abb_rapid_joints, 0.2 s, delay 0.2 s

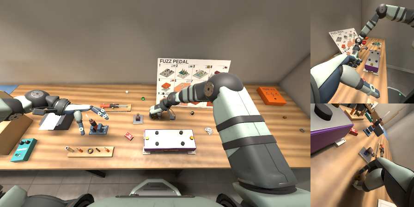R joints 108 -4 10 78 -30 -19 -65, 516 1 13, 0 -1 -100, 9 100 -1, 16, tips 13 20 105, 13 59 105, 5 37 62, -8 34 56. L joints 155 43 -19 112 -39 -58 -35, 354 240 225, -56 -51 -66, -67 75 -1, 81, tips 13 10 103, 18 -89 104, 3 -89 105, -11 -90 102. Torso joints 738. Base. Head 0 52. Camera 130 2 644, 62 0 -79, 0 -100 0
T_ROB_R: MoveAbsJ [108.2,-4.5,9.9,78.0,-29.6,-19.4,-65.3], vmax, fine, tool0;
T_ROB_R: g_MoveTo 15.8;
T_ROB_R: Set_thumb [12.9,19.6,104.9];
T_ROB_R: Set_index [12.7,59.2,105.1];
T_ROB_R: Set_middle [5.3,36.7,62.3];
T_ROB_R: Set_ring [-8.4,33.8,55.6];
T_ROB_L: MoveAbsJ [154.6,43.1,-19.5,111.6,-38.5,-57.6,-35.0], vmax, fine, tool0;
T_ROB_L: g_MoveTo 80.6;
T_ROB_L: Set_thumb [12.6,10.3,103.3];
T_ROB_L: Set_index [17.8,-89.0,104.3];
T_ROB_L: Set_middle [3.3,-89.5,105.3];
T_ROB_L: Set_ring [-10.6,-90.1,102.1];
Set_torso [737.7];
Set_base [0.0,0.0,0.0];
Set_head [0.0,51.5];

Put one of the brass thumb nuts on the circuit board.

T_ROB_R: g_MoveTo 7.4;
T_ROB_R: Set_thumb [12.9,26.3,104.2];
T_ROB_R: Set_index [12.6,55.4,105.0];
T_ROB_R: Set_middle [5.3,37.0,62.3];
T_ROB_R: Set_ring [-8.4,33.8,55.9];
Set_head [-0.1,51.5];
